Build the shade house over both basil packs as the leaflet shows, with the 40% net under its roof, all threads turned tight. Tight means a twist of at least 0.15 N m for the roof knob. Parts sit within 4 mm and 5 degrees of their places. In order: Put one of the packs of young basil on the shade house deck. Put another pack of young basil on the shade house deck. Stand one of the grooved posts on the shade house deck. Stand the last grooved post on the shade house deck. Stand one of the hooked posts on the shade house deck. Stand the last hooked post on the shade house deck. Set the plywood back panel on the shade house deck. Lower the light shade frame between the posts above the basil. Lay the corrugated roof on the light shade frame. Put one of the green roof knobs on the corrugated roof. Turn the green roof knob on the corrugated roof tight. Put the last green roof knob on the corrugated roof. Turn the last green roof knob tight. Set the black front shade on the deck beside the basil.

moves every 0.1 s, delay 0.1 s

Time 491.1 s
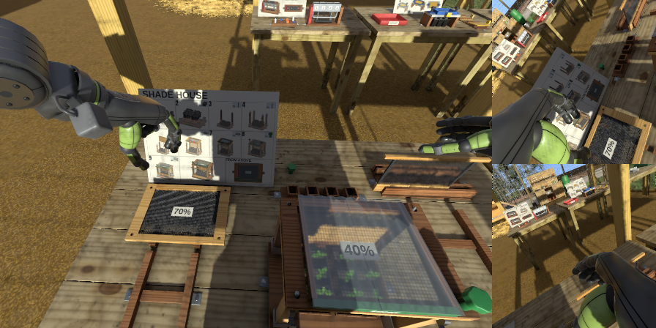C548 R593573334445558560574500568082t515498624i521596625m504595625r488587621l472593608e631558219 L459573322497600502438500421044t516483624i524424625m506424625r490460566l479461560e378518265 E502548

Rt501492498m502510499r503459454l506448464
Ri501505499m501506499r502480458l503472453
Rr501496477
Rr500500492l500502486
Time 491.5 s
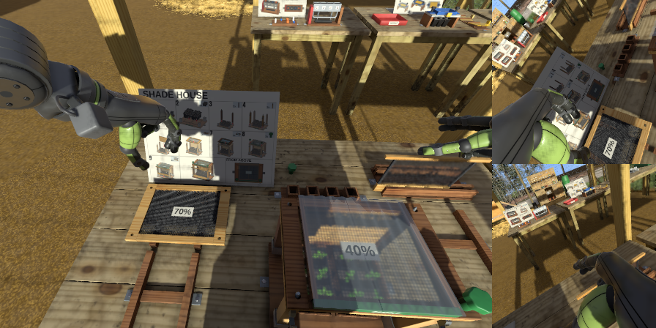C548 R593573334445558560574500568096t515489623i523606624m506606625r490540571l478538568e631558219 L459573322497600502438500421044t516483624i524424625m506424625r490460566l479461560e378518265 E502548

Rr500500498
Rr500500499l501500498
Rl501500498
Rl500500499
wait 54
R494503503500496497500t499516502i500491501m500490500
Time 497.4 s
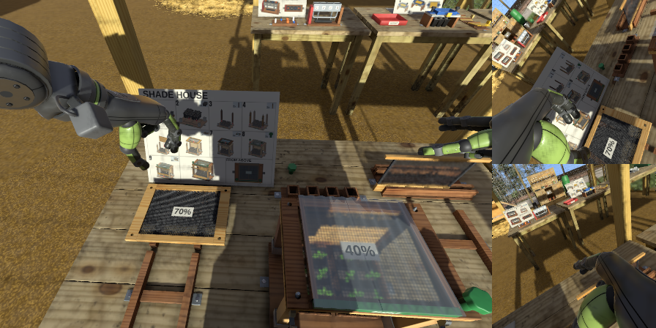C548 R593573334445558560574500568096t516488623i523606624m506606625r490540567l478539560e631558219 L459573322497600502438500421044t516483624i524424625m506424625r490460566l479461560e378518265 E502548

R488508508499492494500t499518502i500488501m500487500
R483513512498488491500t500516501i500488500m500488500
R480517515498486489500t500512500i500489500m500488500
R478519516499486489500t500512500i500488500m500488500
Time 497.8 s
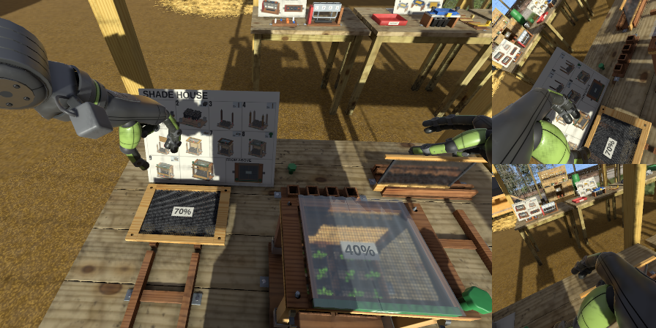C548 R589576337443563553566495575073t515505625i523593625m506594625r490540567l478539560e632556224 L459573322497600502438500421044t516483624i524424625m506424625r490460566l479461560e378518265 E502548

R478519516499486489500t500508500i500488500m500488500
R479519515498485489500t500505500i500491500m500494500
R479520515498486489500m500495500
R479520515498486488500t500501500i500499500m500499500r500500499
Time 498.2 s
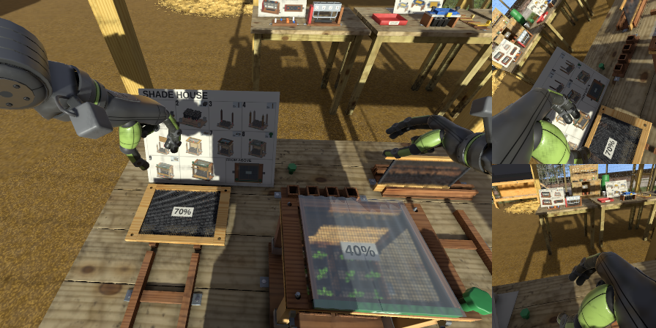C548 R580586344445574539546488588048t515516625i523579626m506580625r490540567l478539560e632552237 L459573322497600502438500421044t516483624i524424625m506424625r490460566l479461560e378518265 E502548

R478520516498486488500t501508499i500496499m500495499r500501498l501500498
R478521516498486488500t500502500i500498500m500498500r500500499l501500500
R478522516498486488500t500508499i500495500m500495500r500500498l500500499e490492536
R478522516498486489500t500496500i500502500m500500501r500500501l500500501e488491536
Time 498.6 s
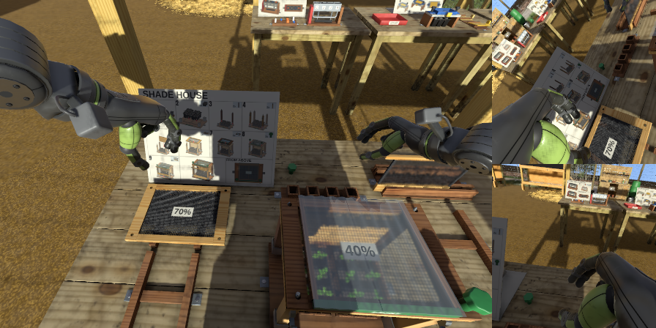C548 R571596351452584525524485596039t515521624i523575625m506576625r490540565l479539559e630549252 L459573322497600502438500421044t516483624i524424625m506424625r490460566l479461560e378518265 E502548

R478521516499486489500t500496500e485494537
R478523516499486488500e482496538
R477524517498487488500e478495540
R476524517498487488500
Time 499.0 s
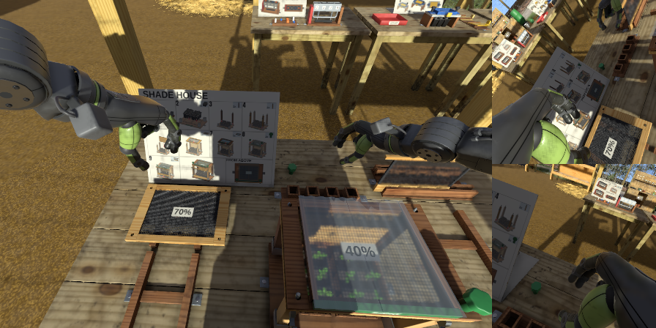C548 R562607358463592513500486599043t515518624i523576625m506576626r490540566l479539560e623546268 L459573322497600502438500421044t516483624i524424625m506424625r490460566l479461560e378518264 E502548

R476524517499486487500
R476525518499486487500
R475526519499487488500
R473527520500487488500
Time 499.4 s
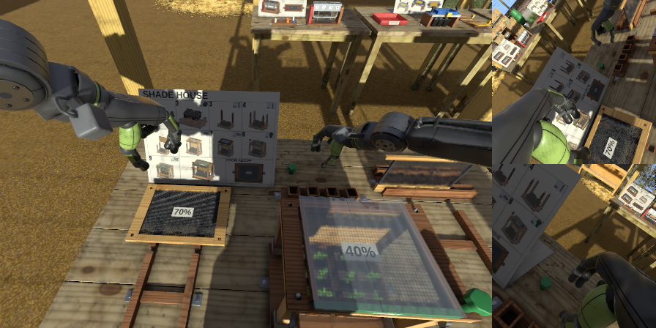C548 R552618366480598504477491597043t515518624i523577625m506576626r490540566l479539560e612545285 L459573322497600502438500421044t516483624i524424625m506424625r490460566l479461560e378518264 E502548

R474528519500487488500
R477524517500489490500
R482518513500492492500
R490509507500495496500
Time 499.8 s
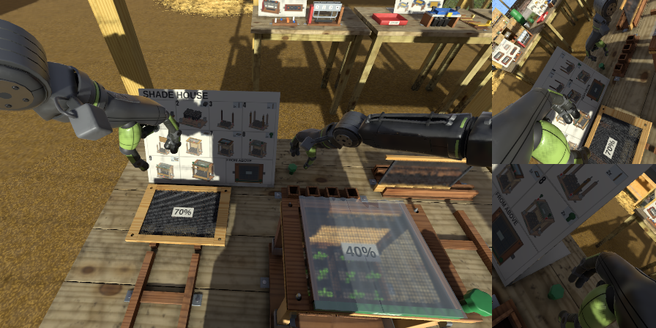C548 R541631374496600500458498591043t515518624i523577625m506576626r490540566l479539560e596550298 L459573322497600502438500421044t516483624i524424625m506424625r490460566l479461560e378518264 E502548

R497502501
R501499499501500500500
hold
hold
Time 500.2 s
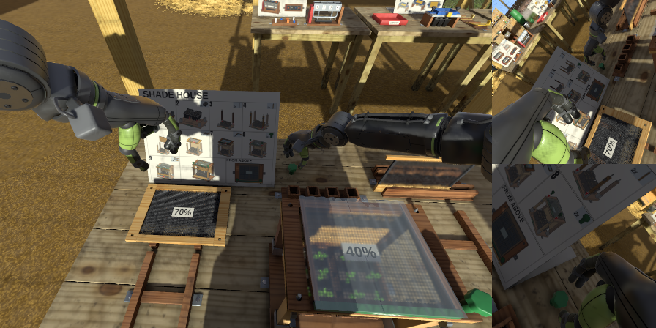C548 R539633376500600500454500589043t515518624i523577625m506576626r490540566l479539560e592552301 L459573322497600502438500421044t516483624i524424625m506424625r490460566l479461560e378518264 E502548

R500508501e495504503
R500518503501500501500e491510505
R500522502e492514504
R500519500e494516503
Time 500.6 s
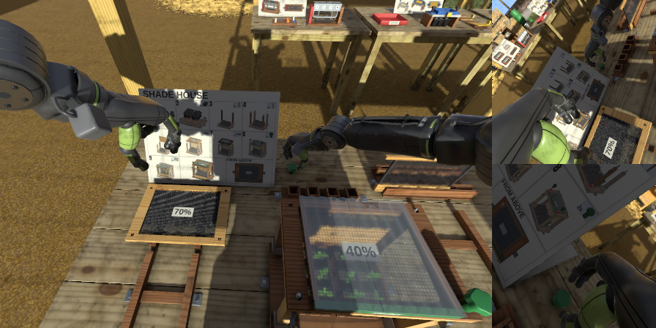C548 R539637378499600501454499589043t515518624i523577625m506576626r490540566l479539560e591553302 L459573322497600502438500421044t516483624i524424625m506424625r490460566l479461560e378518264 E502548

R500512499e496512502
Re498504501
hold
hold
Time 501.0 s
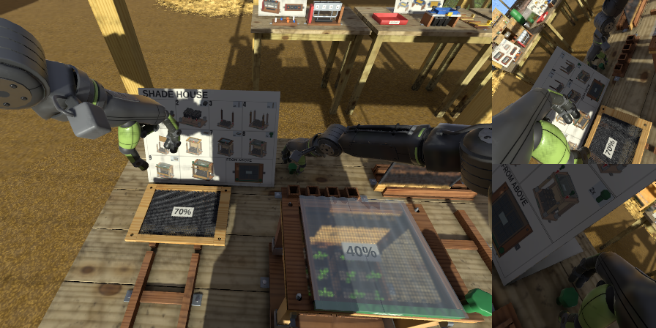C548 R539643378499600501454499589043t515518624i523577625m506576626r490540566l479539560e589557302 L459572322497600502438500421044t516483624i524424625m506424625r490460566l479461560e378518264 E502548

Rt500506500i500495500m500493499
Rt500512500i500489500m500487499
Rt500512500i500489500m500488500
Rt500510500i500489500m500489500
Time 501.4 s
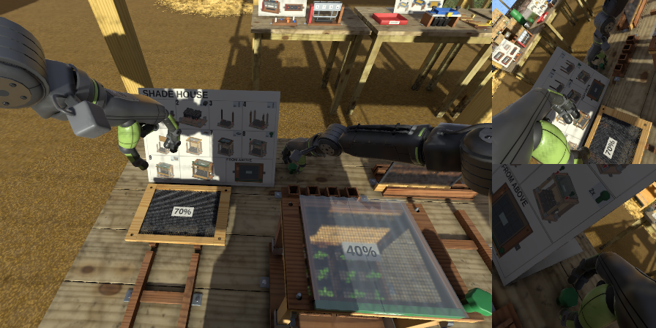C548 R539642378499600501454498589032t515523624i523571625m506569625r490540566l479539560e589557302 L459572322497600502438500421044t516483624i524424625m506424625r490460566l479461560e378518264 E502548

Rt500501500i500496500m501500500
Rt501507498i500498499m500498498r500500499l500500499
Rt502516495i499496498m500495497r500500497l500500497
Rt502521493i499492497m499491496l501500497
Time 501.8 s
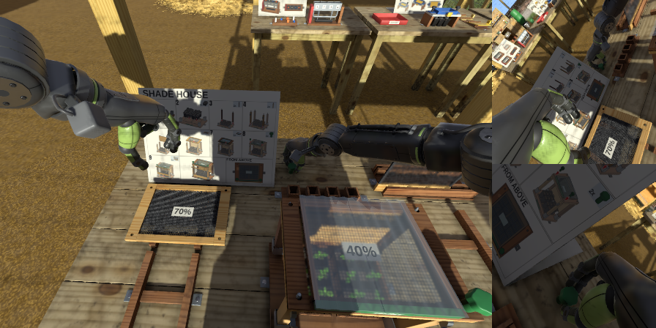C548 R539642378499600501454498589023t515527625i524566626m506564625r490540566l479539560e589557303 L459572322497600502438500421044t516483624i524424625m506424625r490460566l479461560e378518264 E502548

Rt502519494i498490497r500500497
Rt502519494i498488497m500489496r500500497l501501497
R501497498
R501490498r500500497l500500498
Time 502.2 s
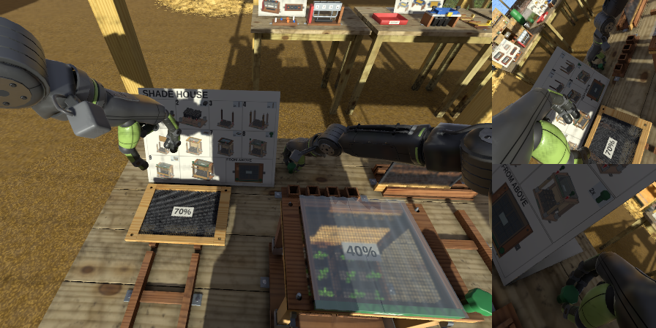C548 R539642378499600501454498589020t516530624i523566625m506563625r490540562l479539556e589557302 L459572322497600502438500421044t516483624i524424625m506424625r490460566l479461560e378518264 E502548

R501482499r500500497l500500498
R500478499
R500480499
R500488499r500501498l500501498
